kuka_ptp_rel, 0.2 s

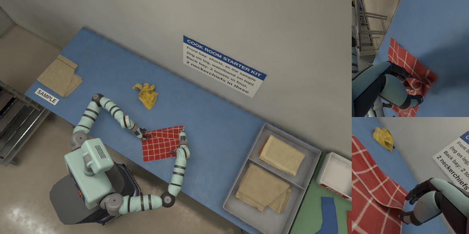R joints 93 54 -62 77 110 -41 -13, 727 -79 28, 28 26 -92, 50 78 37, 27, tips 13 20 105, 18 59 105, 4 59 105. L joints 84 62 -47 126 99 -81 -20, 525 79 31, 64 3 -77, 29 91 28, 27, tips 13 -19 104, 18 -59 105, 4 -59 105. Torso joints 88. Base. Camera 450 -470 1707, 17 30 -94, 83 -56 -2

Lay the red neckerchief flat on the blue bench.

R: PTP_REL {A1 -0.49, A2 1.10, A3 0.23, A4 1.25, A5 0.05, A6 0.05, A7 0.13}
R: GRIP(26.6)
L: PTP_REL {A1 1.41, A2 -1.79, A3 -1.26, A4 0.60, A5 -1.18, A6 -0.89, A7 3.03}
